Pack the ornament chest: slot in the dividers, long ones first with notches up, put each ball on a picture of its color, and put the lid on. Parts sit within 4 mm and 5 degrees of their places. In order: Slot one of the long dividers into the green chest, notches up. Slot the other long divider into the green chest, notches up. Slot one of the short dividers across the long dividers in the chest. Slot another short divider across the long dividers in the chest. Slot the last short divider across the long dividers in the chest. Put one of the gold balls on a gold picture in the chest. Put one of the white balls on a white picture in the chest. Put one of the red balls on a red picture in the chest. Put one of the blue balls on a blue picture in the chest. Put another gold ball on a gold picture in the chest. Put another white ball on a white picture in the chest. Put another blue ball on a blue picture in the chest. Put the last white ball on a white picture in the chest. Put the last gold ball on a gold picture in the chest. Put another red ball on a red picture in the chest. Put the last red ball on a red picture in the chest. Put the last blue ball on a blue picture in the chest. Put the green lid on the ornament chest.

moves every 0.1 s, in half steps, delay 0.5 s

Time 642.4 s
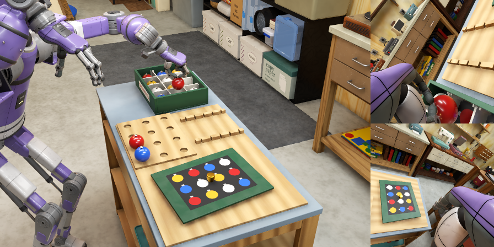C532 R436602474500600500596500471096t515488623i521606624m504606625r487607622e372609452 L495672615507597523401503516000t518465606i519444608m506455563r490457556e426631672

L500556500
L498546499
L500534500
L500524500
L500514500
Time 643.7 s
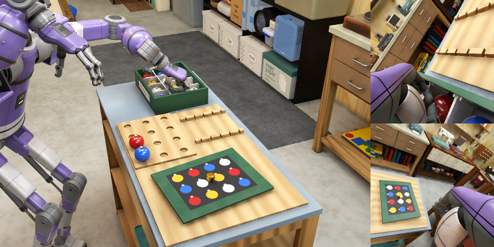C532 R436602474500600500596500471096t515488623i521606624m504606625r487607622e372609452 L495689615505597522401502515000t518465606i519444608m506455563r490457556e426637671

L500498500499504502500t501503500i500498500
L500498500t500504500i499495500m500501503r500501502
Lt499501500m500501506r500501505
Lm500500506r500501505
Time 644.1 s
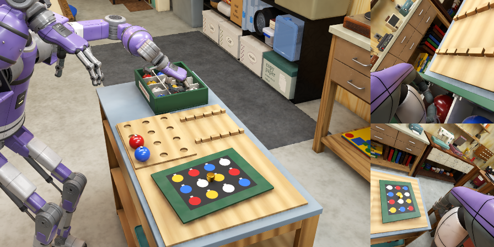C532 R436602474500600500596500471096t515488623i521606624m504606625r487607622e372609452 L495689615505597522401502517000t517465606i519444608m506455563r490457556e426637671

Lm500500506r500501506
L500494500m500500502r500501505
L500474500m500500502
L497452493m500500502r500500502
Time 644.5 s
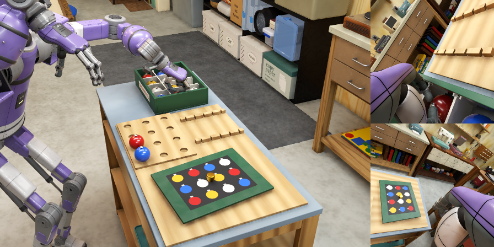C532 R436602474500600500596500471096t515488623i521606624m504606625r487607622e372609452 L495689615505597522402501518006t518468606i518439608m506456566r490459558e426636672

L486440469e517478487
L472444437501502498500m500500502
L463464410501506498500m500500502
L458486398500508500500
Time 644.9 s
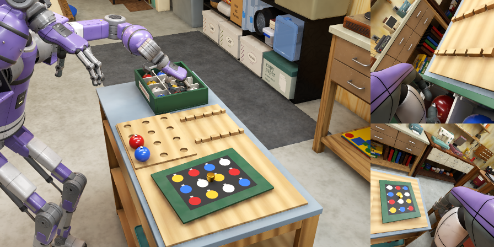C532 R437602474500600500596500471096t515488623i521606624m504606625r487607622e372609452 L495687615505597522402501518005t517468606i518438608m506456571r490460565e426636672

L456498395500508500500
L453500391501508498500e549506429
L453500391501510498500
L455500392500510500500
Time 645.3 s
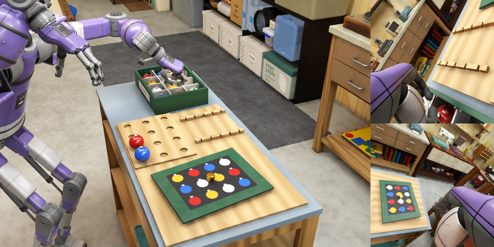C532 R436602474500600500596500471096t515488623i521606624m504606625r487607622e372609452 L490676604506597522402502520005t517468606i518438608m506457574r490460566e431633667

L454502394500508500500
L454500394501508498500e535504402
L453500391501510498500e530498399
L456500395500510500500
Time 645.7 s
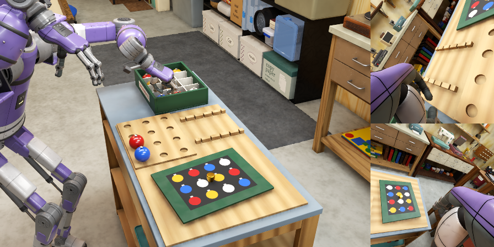C532 R436602474500600500596500471096t515488623i521606624m504606625r487607622e372609452 L481675581509597522404503526005t517468606i518438608m506457574r490460566e441635652

L456500397500508500500
L456500397500508500500
L461504409501508498500
L467510422499508497500e496500425
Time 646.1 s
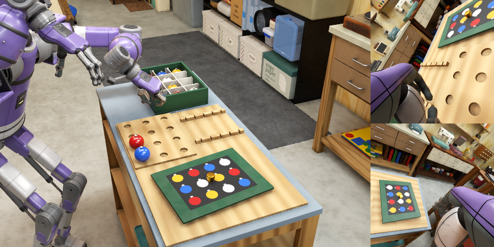C532 R436602474500600500596500471096t515488623i521606624m504606625r487607622e372609452 L471676559511597522405503532005t517468606i518438608m506457574r490460566e448636631

L478516447498506499500
L486518469
L493514484
hold
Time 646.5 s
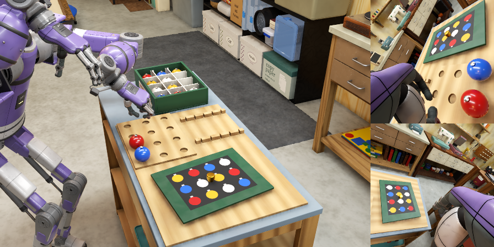C532 R436602474500600500596500471096t515488623i521606624m504606625r487607622e372609452 L462676538512597522408503538005t517468606i518438608m506457574r490460566e450638610

L500502500
hold
hold
hold
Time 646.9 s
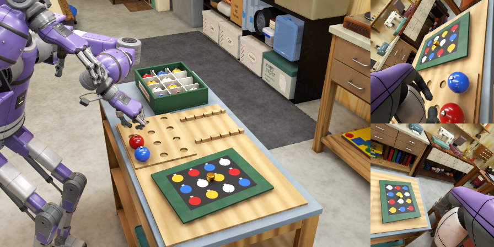C532 R436602474500600500596500471096t515488623i521606624m504606625r487607622e372609452 L459679530513597521409504540005t517468606i518438608m506457574r490460566e449639603

L501514505
L504528509
L506536510
L506536510
L505530508501502498500
L501524505
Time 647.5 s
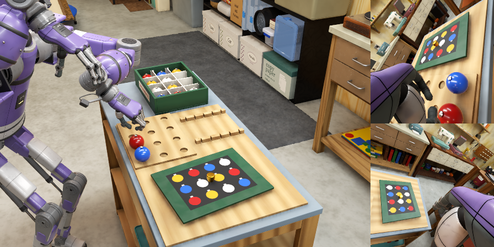C532 R436602474500600500596500471096t515488623i521606624m504606625r487607622e372609452 L459680530513597521409504540005t517468606i518438608m506457574r490460566e449639603

L501512503500500500500
hold
hold
hold
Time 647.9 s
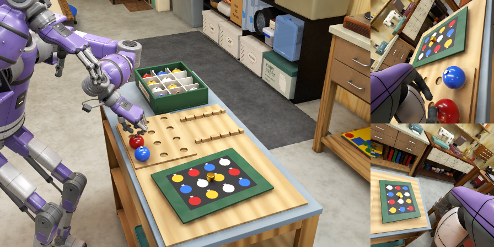C532 R436602474500600500596500471096t515488623i521606624m504606625r487607622e372609452 L460687532514597521409504541005t517468606i518438608m506457574r490460566e448643606

Lt500498501i500503500
Lt501496501i501505500
Li501505500
Lt500502500i501506499
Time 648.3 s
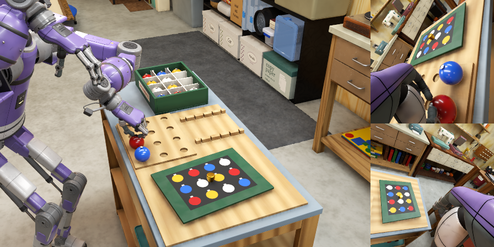C532 R436602474500600500596500471096t515488623i521606624m504606625r487607622e372609452 L460689532514597521409504541005t517467606i518438608m506457574r490460566e448644606

L502504501i500503500
Lt500500499i500501499m500500499
Lt500496498i500501499m500500497r500500498
L500496500r500500497
L500484500t500496499i500503499m500500497r500500497
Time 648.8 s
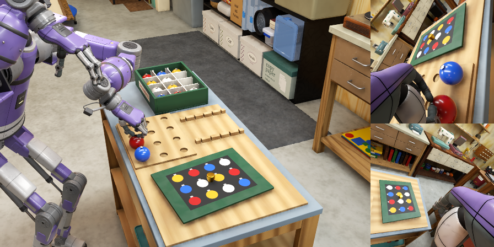C532 R436602474500600500596500471096t515488623i521606624m504606625r487607622e372609452 L460689532514597521409504541000t518465606i519443608m506457574r490460566e448644606

L500464500m500500497r500500497e505476499
L499446502t501496499i501504498m500500497r500500497e507466500
L503424511i501505498m500500497r500500497e508458507
L509414524t500497499i500503499m500500497r500499497e510438522
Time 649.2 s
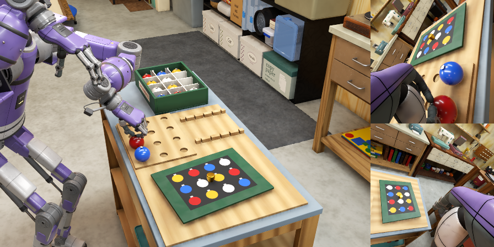C532 R436602474500600500596500471096t515488623i521606624m504606625r487607622e372609452 L460688532514597521409504541000t517465605i519443607m506456572r490460564e448644606

L520434556t500498499i500502499r500499499e510440562
L528462586e504462591
L532486603m500500501e496488609
L533498605r500500501e486500613
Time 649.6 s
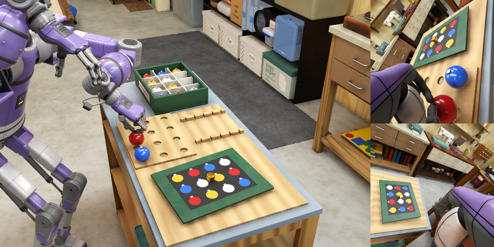C532 R436602474500600500596500471096t515488623i521606624m504606625r487607622e372609452 L460678533514597521409504541000t518465606i519444608m506456568r490460560e449638607

L533500605e478502612
L534500607e469502612
L534500607499500502500t500497499i500503499e459498608
L534500607t500498499i500502499e450506608
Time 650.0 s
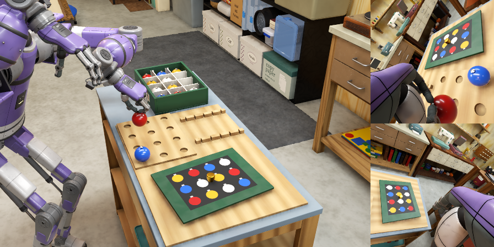C532 R437602475500600500596500471096t515488623i521606624m504606625r487607622e372609452 L465668549514597521409504541000t518465606i519444608m507456566r490459559e450629623

L534500607t500497499i500503499
L533500605
L533500605m500500499
L533500605t501496498i501504498r500500499
